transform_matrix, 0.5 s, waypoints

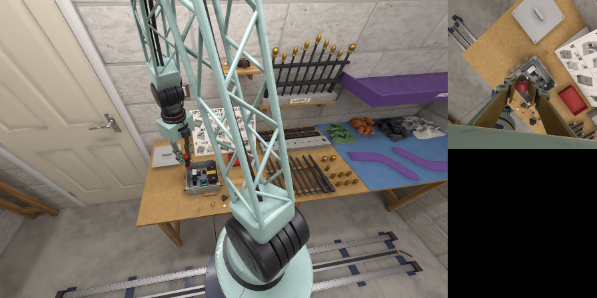R 497 -123 1049, 0 0 -100, 2 -100 0, 32. Base. Head -51 47. Camera 31 148 1652, 43 -53 -73, -77 -63 0
matrix: 1.000 0.018 0.002 0.497 0.018 -1.000 0.000 -0.123 0.002 0.000 -1.000 1.049; gripper: 0.032
base: 0.000 0.000 0.000
head: -0.883 0.820

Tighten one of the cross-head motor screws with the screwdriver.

matrix: 0.894 0.448 0.002 0.497 0.448 -0.894 0.000 -0.123 0.002 0.001 -1.000 1.051; gripper: 0.000
